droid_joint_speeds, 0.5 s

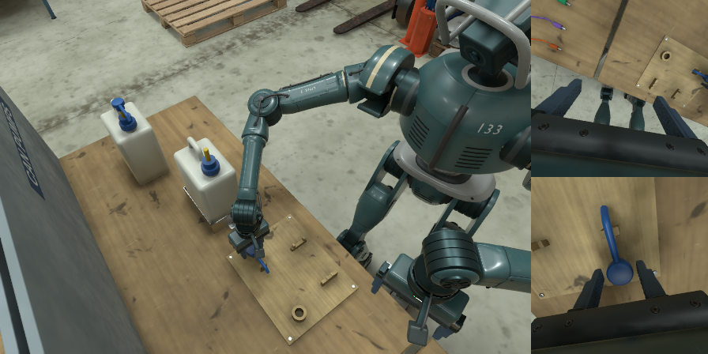R joints 73 47 -96 79 -98 70 136, 509 -299 774, 0 0 -100, 98 -21 0, 50. L joints 107 26 -91 81 -76 98 -124, 506 115 1080, 0 0 -100, 0 -100 0, 110. Torso joints 380. Base. Camera 798 79 1718, -43 -44 -78, -67 74 -5

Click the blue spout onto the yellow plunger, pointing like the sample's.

[-0.01, 0.00, 0.00, -0.01, 0.00, -0.01, 0.00, 0.91, 0.00, 0.00, 0.00, 0.00, 0.00, 0.00, 0.00, 0.00, 0.000, 0.000, 0.000, 0.000]
